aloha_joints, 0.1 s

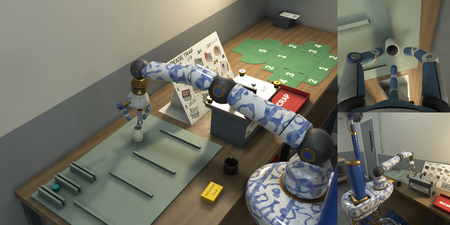R joints 0 69 24 30 -24 76 52, 742 66 110, 13 0 -99, 76 -64 10, 52, tips 0 -34 146, 29 17 147, -29 17 147. Torso joints 578. Base. Camera -135 978 1057, 50 -64 -59, -79 -61 -1
[0.005, 1.209, 0.423, 0.527, -0.426, 1.318, 0.905, 0.37, 0.000, -0.034, 0.146, 0.029, 0.017, 0.147, -0.029, 0.017, 0.147, 0.578, 0.000, 0.000, 0.000]

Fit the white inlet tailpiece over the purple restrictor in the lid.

[0.004, 1.224, 0.419, 0.523, -0.427, 1.299, 0.904, 0.37, 0.000, -0.035, 0.146, 0.029, 0.017, 0.147, -0.029, 0.017, 0.147, 0.578, 0.000, 0.000, 0.000]
